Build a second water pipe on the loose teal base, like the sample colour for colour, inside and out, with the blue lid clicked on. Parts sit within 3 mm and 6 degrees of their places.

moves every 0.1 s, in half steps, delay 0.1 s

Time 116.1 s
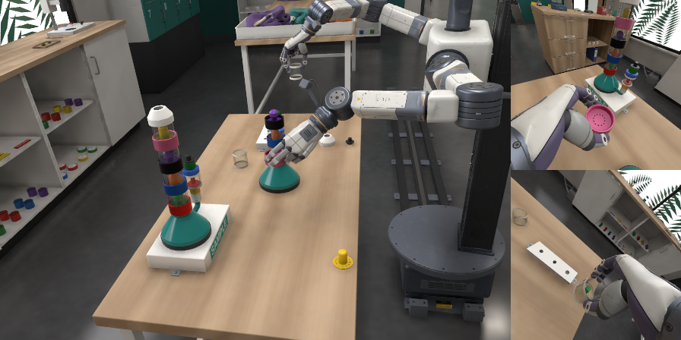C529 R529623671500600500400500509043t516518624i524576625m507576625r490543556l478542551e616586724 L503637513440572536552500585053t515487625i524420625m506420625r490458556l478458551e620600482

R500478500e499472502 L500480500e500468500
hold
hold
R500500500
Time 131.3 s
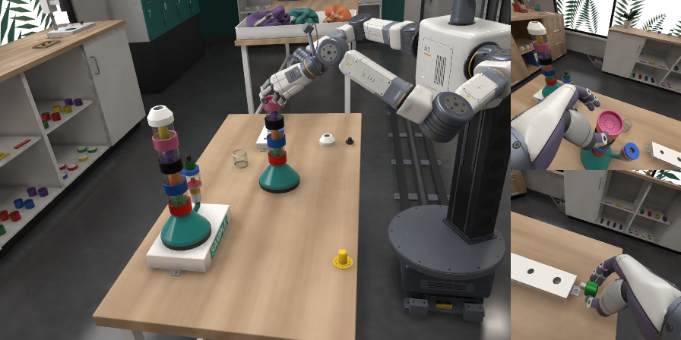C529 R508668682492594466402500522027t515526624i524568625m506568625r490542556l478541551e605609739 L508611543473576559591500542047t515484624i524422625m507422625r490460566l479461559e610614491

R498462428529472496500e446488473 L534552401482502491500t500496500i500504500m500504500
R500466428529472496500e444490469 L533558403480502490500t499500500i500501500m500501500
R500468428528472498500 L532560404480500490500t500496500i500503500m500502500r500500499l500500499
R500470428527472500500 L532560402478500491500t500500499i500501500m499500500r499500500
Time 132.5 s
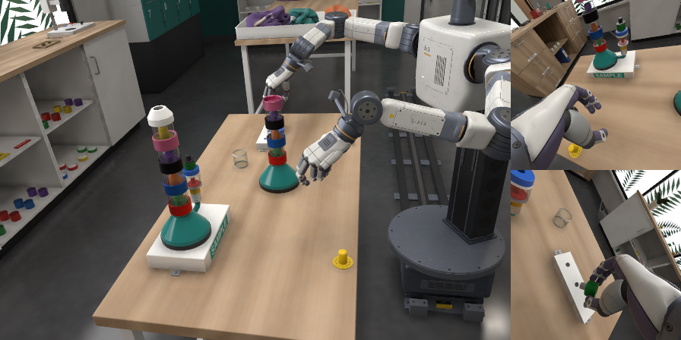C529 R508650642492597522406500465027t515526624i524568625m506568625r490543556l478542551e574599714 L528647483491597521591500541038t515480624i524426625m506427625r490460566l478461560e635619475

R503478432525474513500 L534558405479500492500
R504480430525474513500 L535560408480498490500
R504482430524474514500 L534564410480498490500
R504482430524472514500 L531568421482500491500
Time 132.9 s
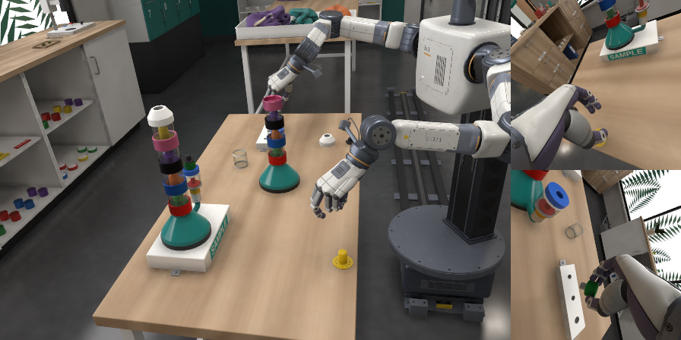C529 R508646629478591536414500449027t515526624i524568625m506568625r490543556l478542551e567595703 L535659464497600507591500542038t515480624i524426625m506427625r490460566l478461560e641621473

R504484430523472516500 L524570434485500495500
R504484430521474517500 L515566461490500497500e510510498
R504484430520474519500 L506554483
R502484429520474519500 L501530498
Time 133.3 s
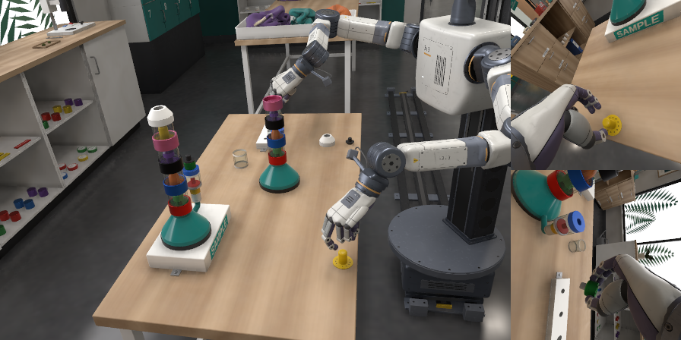C529 R508642615461581544425500433027t515526624i524568625m506568625r490543556l478542551e562592691 L538672454500600500591500541038t515480624i524426625m506427625r490460566l478461560e643623472

R502486429519474521500
R502486425519472521500
R503488423518472522500
R502490420517474524500 L500500500
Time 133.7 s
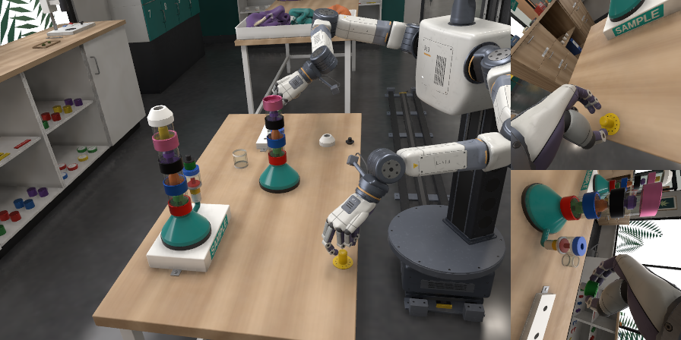C529 R508639600442568545439500421027t515526624i524568625m506568625r490543556l478542551e559589679 L538673454500600500591500541038t515480624i524426625m506427625r490460566l478461560e643624472

R501494418515474523500t500510498
R500500420512478520500
R499508430508482515500e497488438
R500520455e501484453
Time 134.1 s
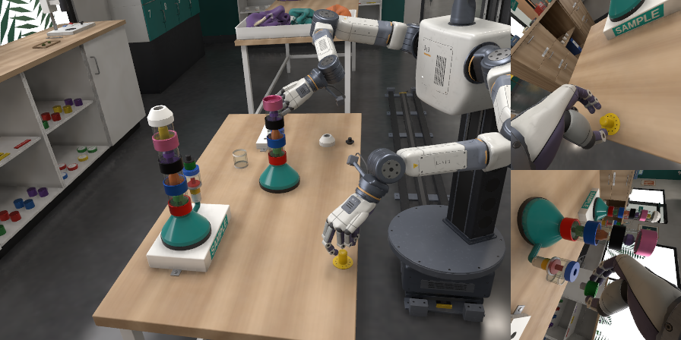C529 R507639584427555540452500412027t515526624i524568625m506568625r490543556l478542551e558588666 L538673454500600500591500541038t515480624i524426625m506427625r490460566l478461560e643624472

R500526482
R500520496
hold
R500500500
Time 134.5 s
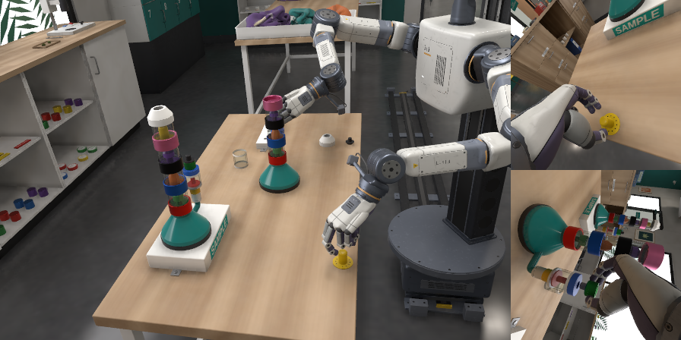C529 R507642582426554539453500412027t515526624i524568625m506568625r490543556l478542551e558588662 L538673454500600500591500541038t515480624i524426625m506427625r490460566l478461560e643624473

hold
Lt500499500i500501500m500501500
R502502501503500504500 L500502500t500497500r500500499l501500499
R502506501505500512500 L500506500501500498500t501492499i500503500m500503500r500500497l501500498
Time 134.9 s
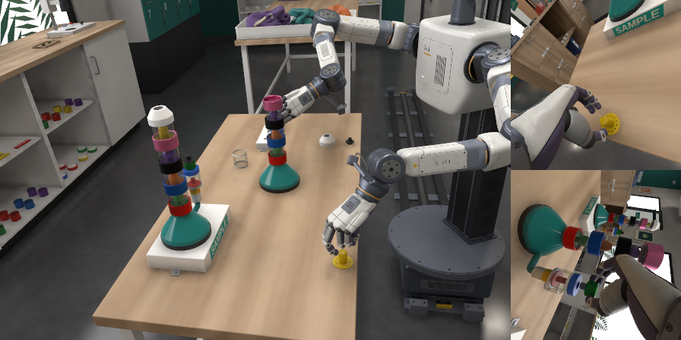C529 R507642582425553540453500412027t515526624i524568625m506568625r490543556l478542551e558588662 L538673454500600500591500541037t515479624i524427625m506427625r490460566l479461560e643624473

R503506499505500512500 L502510501t500498500i500501500m500501500r500500499l501500500
R503506499 L502512501t500495499i500503499m500503499r500500499l500500499
L500512500t499500500i500501500m500501500r500500501l500500501
R502504501 L500512500t500496500i500502500m500502500r500500499l500500499
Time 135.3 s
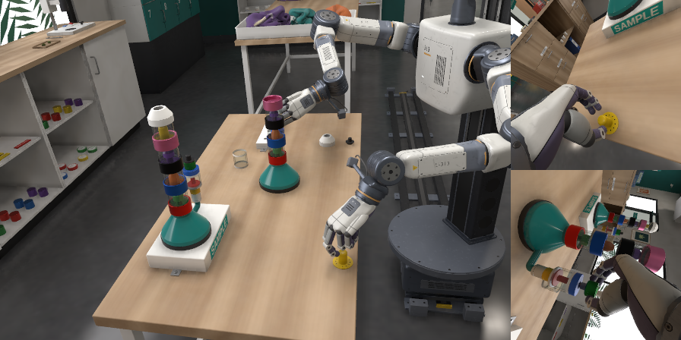C529 R507643582423548541453499412027t515526624i524568625m506568625r490543556l478542551e558588661 L538675454500600500591499541029t515474624i524430625m506430624r490460565l479461559e643624473

R500504500 L500512500t500502501i500499501m500499501r500500501l500500501
R500506500 L500514500t500497500i500501500m500502500r500499500l500499500
R500506500 L500512500t500501500m500500501r500500501l500500501
R500504500 L499512502t500496499i500502499m500502499
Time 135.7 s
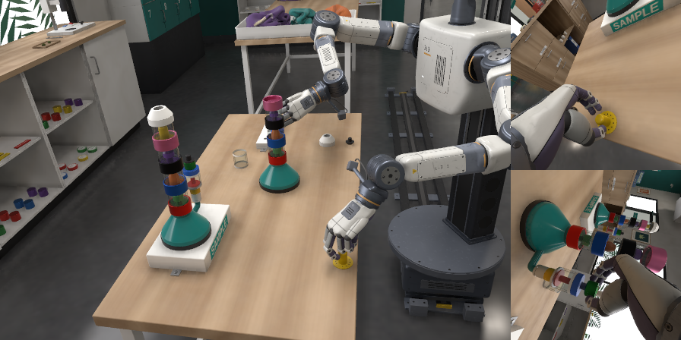C529 R507644582423548541453499412027t515526624i524568625m506568625r490543556l478542551e557589661 L538678454501600500591499541027t515472624i524430625m506431625r490459565l479461559e643625473

R500504500 L500512500t500501500i500503500m500502500
Lt500498500i500501500
Lt500494499i499502500m500503499r500499498l500499498
Rt500509498m500495498 Lt500500501i500501500m500502500r500500501l501500500
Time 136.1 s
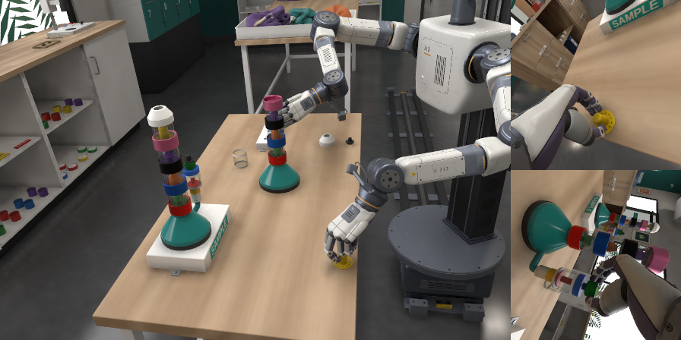C529 R507645582423548541453499412027t515526624i524568625m506568625r490543556l478542551e557589661 L538680454501600500591499541022t515470624i524433625m506433625r490460565l478461559e643626473

Rt500504499i500498499m500498499 L500500500t500498501i500503501m500504501r500500501l500500501
Rt500499500i500501500m500501500 Lt500499501i500503501m500503501
Rt500497500i500503500m500503500 Lt500496500i500505500m500505500
Rt500496500i500504500m500504500 Lt500495500i500507500m500506500
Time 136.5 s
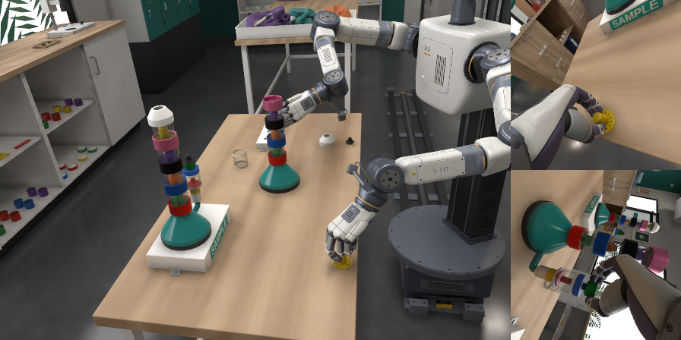C529 R507645582423548541453499412030t515524624i524570625m506569625r490543556l478542551e557589661 L538680454500600500591499541017t515469625i523436626m506437626r490460566l478461560e643626473

Lt500498499i500502499m500501499
Rm500502500r500498504l500499503 Lt500493498i500503499m500502499r500500499l501500499
Rr500499503 Lt501488496i499504498m500503497r500500497l501500497
Rr500498507l501498506 Lt501487496i499505498m500505498
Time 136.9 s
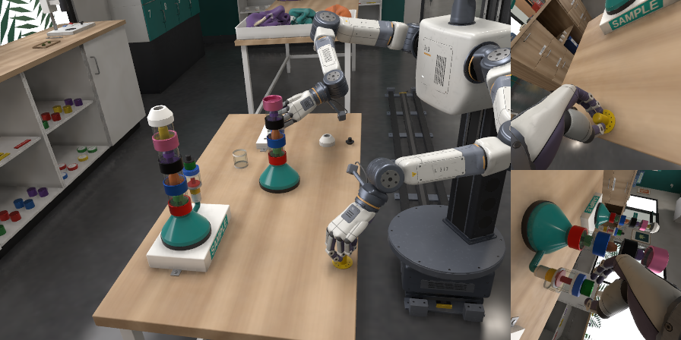C529 R507644582423548541453499412036t515521624i524572625m506573625r490542559l478541553e557589661 L538680454501600500591499541015t515468624i524437626m506438625r490460565l479461559e643626473

Rr500500504l501499503 Li499506498r500500497l501500497
Rr500500504l500500503 Lm499506498r500500497l501500497
Rr500500502l500500502
Rr500500502 Lr500500497l500500498
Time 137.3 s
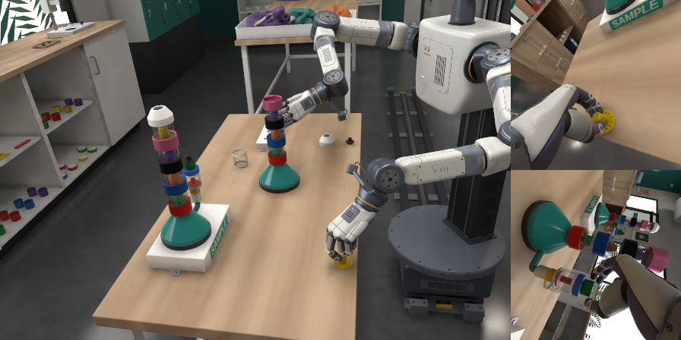C529 R507644582423548541453499412036t515521624i524572625m506573625r490541564l478540557e557589661 L538680454500600500591499541014t515467624i524437625m506438625r491460561l480461555e643626473

hold
R500492500r500499501l501500501 L500492500r499500497l500500498
R500472500r500499501 L499470502
R500456509497502496500t500490500i500510500m500510500r500499501 L498442508
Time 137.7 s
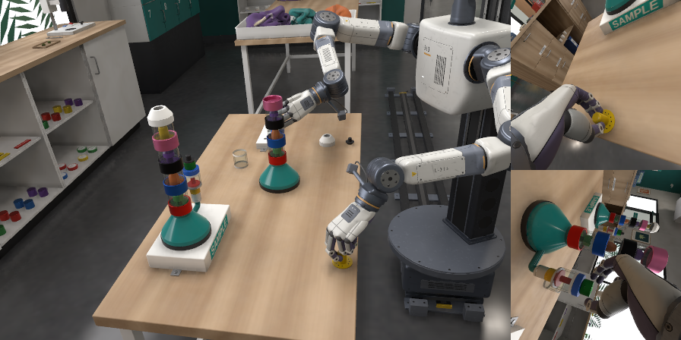C529 R507642582423548541453499412036t515521624i524573625m506573625r490541565l479540559e558588661 L538678454501600500591499541014t515467624i524437625m506438625r490460558l479461553e643625473

R498454526494506490500t500487500i500513500m500513500l500499501 L494418521r500499499l500499499
R489468539489512481500 L488404537500502500500
R470492541486518475500 L480402553500504500500
R454510533482520473500 L477406563i499507498r500499499l500499499
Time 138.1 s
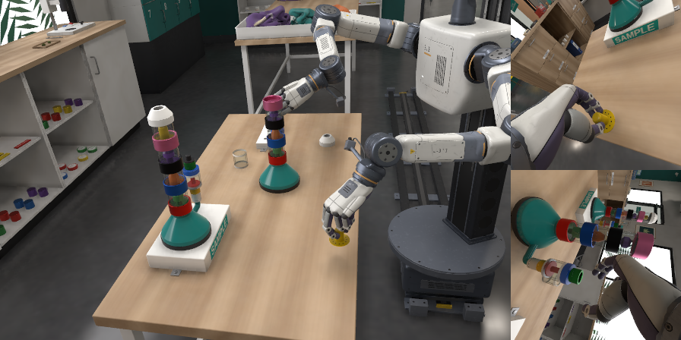C529 R505636588432559543447499415061t515509624i524585625m506585625r490540566l479539560e559584667 L536660461500600500592500540014t515467624i524437625m506438625r490459557l479460552e641620473

R448522523480520472500 L475412568500504500500
R448524514480522472500 L474416574e466470510
R450524511479522474500 L474422579500504500500r500498499l500499499
R452524507480520477500 L472424582501504498500
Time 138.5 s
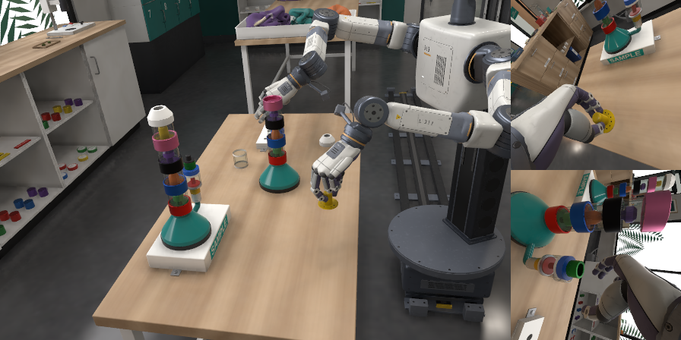C529 R496642592451576542434499425062t515508624i524585625m506585625r490540566l479539560e558589668 L531643476500600500592500538014t515467624i524438625m506438625r490458556l478459551e634615475

R453526505479522478500 L471428584501504498500
R454526502477522479500 L469430588500504500500
R454526502477522479500 L469432588500504500500
R456526503476522481500 L470434590500504500500
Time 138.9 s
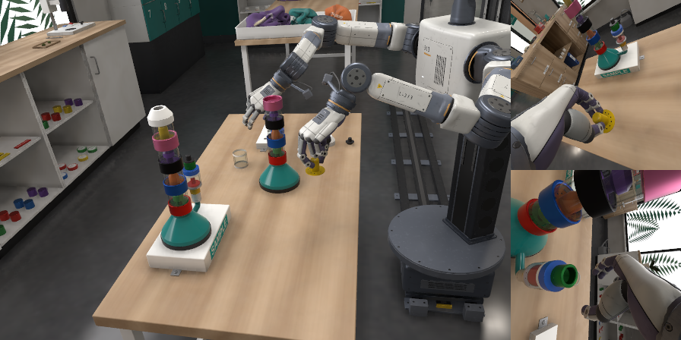C529 R487647592470589535423500436062t515508624i524585625m506585625r490540566l479539560e557595665 L526629493500600500593500536014t515467624i524438625m506438625r490457556l478458550e623610480

R457526501476524481500 L469438592500504500500e444462541
R458530499475524483500 L468440594500504500500
R460530500474524485500 L467440593
R462532501473524487500 L466444595500504500500
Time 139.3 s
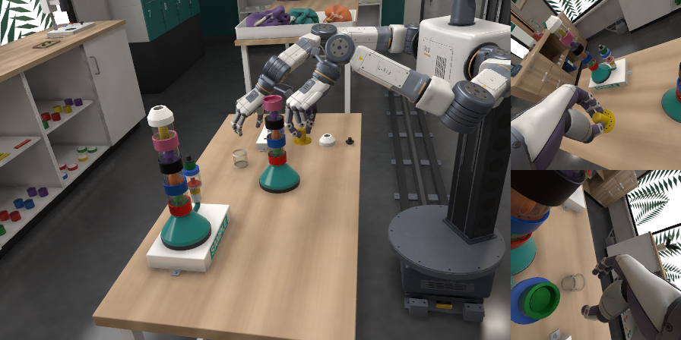C529 R479653592486596523414500449062t515508624i524585625m506585625r490540566l479539560e556601660 L519616512500600500594500534014t515467624i524438625m506438625r490457556l478458550e612603489

R463534502475524487500 L467446597
R464538500475524487500 L467448597500504500500
R469542500474526489500 L466452599e449456571
R475548501477522493500 L465456601500502500500
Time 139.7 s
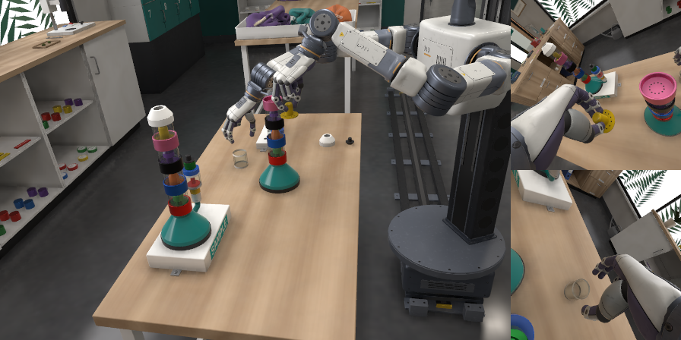C529 R473661591498600507406501465062t515508624i524585625m506585625r490540566l479539560e556608655 L513606531500600500595500531014t515467624i524438625m506438625r490457556l478458550e601595502

R485548499484514496500 L466460604500502500500
R494540499 L467470602499504502500
R498524499 L468484589
L475502568
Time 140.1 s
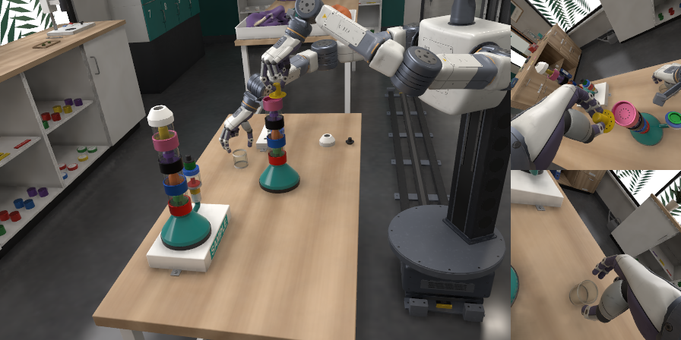C529 R471669591500600500404500471062t515508624i524585625m506585625r490540566l479539560e556613653 L506600551500600500596500529014t515467624i524438625m506438625r490457556l478458550e593589518

L486522538
L495530513
L500522500
hold
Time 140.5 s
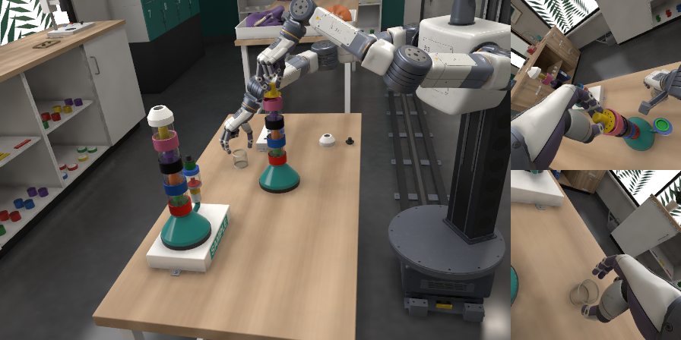C529 R471669591500600500404500471062t515508624i524585625m506585625r490540566l479539560e556613653 L504604556500600500596500529014t515467624i524438625m506438625r490457556l478458550e591591521

hold
hold
hold
Rt500501500i500499500m500499500
R500502500 L498502499
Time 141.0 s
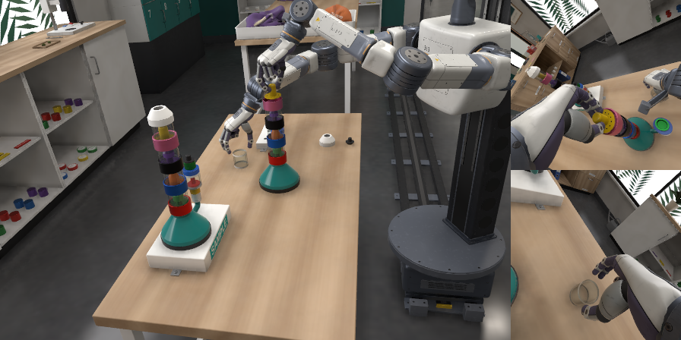C529 R471669591500600500404500471062t515509624i524585625m506585625r490540566l479539560e556613653 L504604556500600500596500529014t515467624i524438625m506438625r490457556l478458550e591591521

R499506502501500498500t500502500i500498500m500498500 L498506499
R499510502t500506500i500497500l500500499 L497508501
R500512500t500502500m500498500l501500500 L498508499
R500512500 L498508499
